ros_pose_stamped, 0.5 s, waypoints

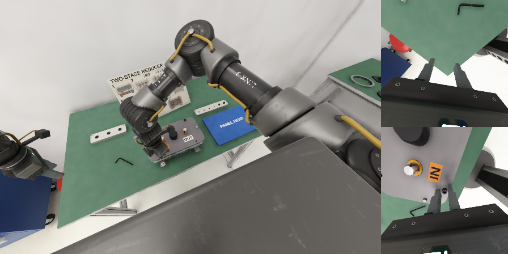R 385 17 107, 0 0 -100, -86 -51 0, 18. L 430 380 192, 0 -1 -100, -85 -53 0, 48. Base. Camera 117 -27 665, 52 -22 -82, -38 -92 0
right_pose: {position: {x: 0.3847, y: 0.0167, z: 0.1071}, orientation: {x: -0.868, y: 0.497, z: 0.000, w: 0.001}}
right_gripper: {position: 0.0176}
left_pose: {position: {x: 0.4298, y: 0.3799, z: 0.1917}, orientation: {x: 0.874, y: -0.485, z: 0.001, w: 0.003}}
left_gripper: {position: 0.0475}
base: {forward: 0.0000, left: 0.0000, turn_left: 0.000}

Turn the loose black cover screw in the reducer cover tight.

right_pose: {position: {x: 0.3848, y: 0.0170, z: 0.1078}, orientation: {x: -0.997, y: -0.078, z: 0.001, w: 0.000}}
left_pose: {position: {x: 0.4297, y: 0.3801, z: 0.1922}, orientation: {x: 0.874, y: -0.485, z: 0.000, w: 0.002}}
